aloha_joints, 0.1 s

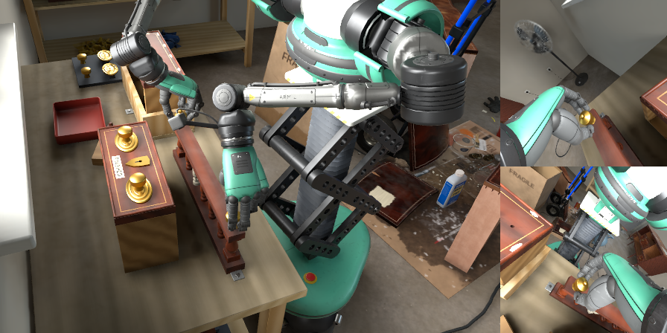R joints 104 22 -103 76 131 -100 -118, 443 -60 141, 0 0 -100, -99 14 0, 26, tips 15 24 125, 24 66 127, 6 65 126, -10 43 56, -22 42 51. L joints 120 50 -120 108 70 -96 127, 508 285 139, 0 0 -100, -32 -95 0, 27, tips 16 -24 124, 24 -66 126, 6 -64 125, -10 -43 56, -22 -42 51. Torso joints 235. Camera 838 775 773, -45 -61 -65, -83 55 6
[2.095, 0.869, -2.086, 1.887, 1.226, -1.681, 2.221, 0.28, 0.016, -0.024, 0.124, 0.024, -0.066, 0.126, 0.006, -0.064, 0.125, -0.010, -0.043, 0.056, -0.022, -0.042, 0.051, 1.823, 0.381, -1.792, 1.333, 2.280, -1.740, -2.061, 0.28, 0.015, 0.024, 0.125, 0.024, 0.066, 0.127, 0.006, 0.065, 0.126, -0.010, 0.043, 0.056, -0.022, 0.042, 0.051, 0.235]

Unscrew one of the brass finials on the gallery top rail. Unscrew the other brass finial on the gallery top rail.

[2.167, 1.058, -2.145, 2.064, 1.041, -1.418, 1.785, 0.40, 0.016, -0.019, 0.124, 0.024, -0.073, 0.126, 0.006, -0.074, 0.125, -0.010, -0.041, 0.059, -0.021, -0.040, 0.054, 1.839, 0.565, -1.799, 1.497, 2.344, -1.438, -1.653, 0.41, 0.015, 0.017, 0.124, 0.024, 0.077, 0.125, 0.006, 0.074, 0.125, -0.010, 0.041, 0.060, -0.022, 0.041, 0.055, 0.235]
